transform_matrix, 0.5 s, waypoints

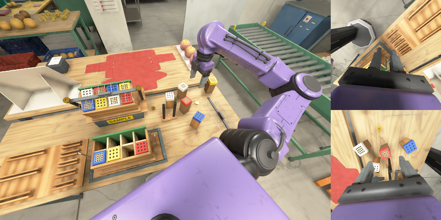R 410 -406 269, -1 1 -100, -99 11 1, 72. L 310 383 323, 0 0 -100, 94 35 0, 26. Base. Head -31 57. Camera 111 -36 665, 47 -28 -83, -51 -86 0
right matrix: -0.106 -0.994 -0.013 0.410 -0.994 0.106 0.008 -0.406 -0.006 0.014 -1.000 0.269; gripper: 0.072
left matrix: -0.346 0.938 0.001 0.310 0.938 0.346 -0.001 0.383 -0.001 0.001 -1.000 0.323; gripper: 0.026
base: 0.000 0.000 0.000
head: -0.536 0.987

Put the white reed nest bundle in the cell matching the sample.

right matrix: 0.192 -0.981 0.000 0.534 -0.981 -0.192 0.007 -0.432 -0.007 -0.001 -1.000 0.167
left matrix: -0.346 0.938 0.000 0.310 0.938 0.346 -0.001 0.383 -0.001 0.000 -1.000 0.323
